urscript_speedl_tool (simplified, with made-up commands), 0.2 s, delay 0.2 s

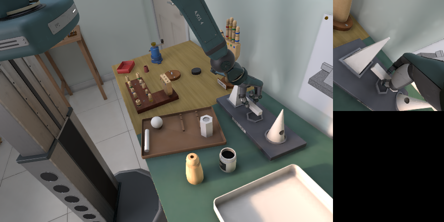R 235 535 604, 4 98 -17, 95 2 30, 5, tips 15 32 125, 16 61 125, 7 44 66. Camera 602, -11 65 76, 99 17 0

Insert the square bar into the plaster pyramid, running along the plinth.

speedl(in_tool([-0.024, 0.009, 0.063, -0.01, -0.06, -0.01]), a=5)
rq_move(255)
set_thumb([0.000, 0.000, 0.000])
set_index([0.000, 0.000, 0.000])
set_middle([0.000, 0.000, 0.000])
